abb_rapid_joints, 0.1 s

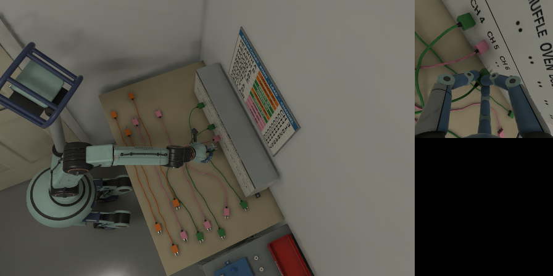R joints -4 4 89 29 34 23, 638 116 99, 62 34 -71, 69 -67 29, 12, tips 0 -19 145, 2 1 138, -16 13 146. Torso joints 5. Base. Camera 496 -347 1478, 9 35 -93, 100 -4 8
MoveAbsJ [-4.4,4.4,89.1,29.4,34.1,22.5], vmax, fine, tool0;
g_MoveTo 11.6;
Set_thumb [0.0,-18.6,145.3];
Set_index [2.2,1.2,137.9];
Set_middle [-15.7,12.9,145.8];
Set_torso [5.0];
Set_base [0.0,0.0,0.0];

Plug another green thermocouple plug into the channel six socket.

MoveAbsJ [-5.2,7.9,86.2,25.2,31.8,28.2], vmax, fine, tool0;
g_MoveTo 0.0;
Set_thumb [1.0,-5.6,139.3];
Set_index [2.1,1.1,137.8];
Set_middle [-3.7,-5.1,136.8];
